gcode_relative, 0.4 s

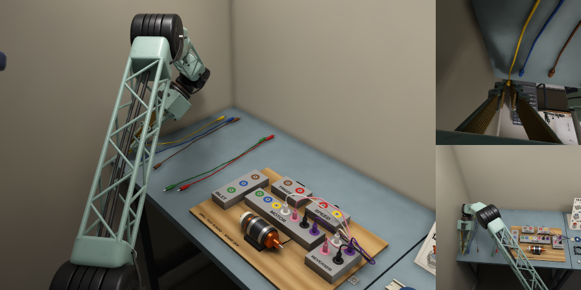R 687 -431 55, 4 82 -57, -100 4 0, 11. Camera -551 133 897, 67 -51 -55, -62 -78 -4

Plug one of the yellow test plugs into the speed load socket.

G91 G1 X-2.1 Y-104.5 Z75.1 A-18.6 B0.8 C0.2 S0.0
